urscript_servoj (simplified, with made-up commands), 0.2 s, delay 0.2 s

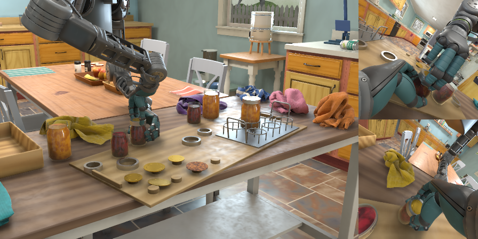R joints 68 78 -102 122 109 -62 -95, 277 -268 99, -1 0 -100, -58 82 0, 49, tips 15 16 124, 24 80 125, 7 80 125, -10 42 57. L joints -2 3 -58 88 40 -14 34, 278 -262 50, -26 -89 -37, -96 29 -1, 52, tips 15 -13 124, 21 -79 125, 4 -79 126, -12 -77 121. Torso joints 464. Base. Camera 607 -1502 496, -14 94 -30, 99 15 1
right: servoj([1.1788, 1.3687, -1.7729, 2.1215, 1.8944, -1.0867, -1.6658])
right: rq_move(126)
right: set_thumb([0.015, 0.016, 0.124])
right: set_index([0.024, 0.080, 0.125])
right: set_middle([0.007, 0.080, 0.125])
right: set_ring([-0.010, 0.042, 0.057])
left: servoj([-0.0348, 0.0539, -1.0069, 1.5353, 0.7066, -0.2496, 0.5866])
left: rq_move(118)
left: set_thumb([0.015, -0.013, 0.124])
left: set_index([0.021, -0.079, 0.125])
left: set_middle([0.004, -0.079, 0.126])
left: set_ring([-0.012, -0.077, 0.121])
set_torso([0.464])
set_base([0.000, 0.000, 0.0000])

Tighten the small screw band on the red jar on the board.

right: servoj([1.1295, 1.4863, -1.7653, 2.1805, 1.8942, -0.8632, -1.4510])
right: rq_move(166)
right: set_thumb([0.020, 0.054, 0.112])
right: set_index([0.021, 0.059, 0.121])
right: set_middle([0.006, 0.056, 0.118])
right: set_ring([-0.010, 0.042, 0.056])
left: servoj([-0.0351, 0.0559, -1.0077, 1.5363, 0.7073, -0.2463, 0.5870])
left: rq_move(158)
left: set_thumb([0.016, -0.047, 0.116])
left: set_index([0.020, -0.059, 0.121])
left: set_middle([0.004, -0.068, 0.123])
left: set_ring([-0.012, -0.073, 0.121])
